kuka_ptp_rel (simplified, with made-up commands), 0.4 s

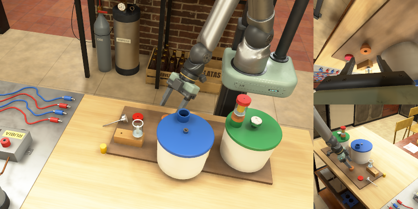R joints 42 21 4 130 18 -5 -18, 436 -311 85, 44 -34 -83, 62 78 0, 66. Torso joints 454. Base. Camera 1199 -260 803, -73 -10 -68, -18 98 6

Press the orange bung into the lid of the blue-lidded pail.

PTP_REL {A1 0.41, A2 1.07, A3 0.45, A4 -0.37, A5 -0.20, A6 -0.67, A7 0.07}
